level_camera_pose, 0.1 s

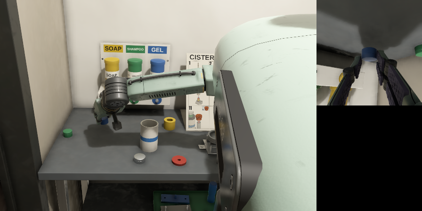R -179 454 899, -30 66 68, -86 11 -49, 31. Camera 518, 2 41 91, 100 -4 0
R455614475470566568414511451031

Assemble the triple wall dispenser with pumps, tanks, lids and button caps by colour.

R458610472470567568421522443018
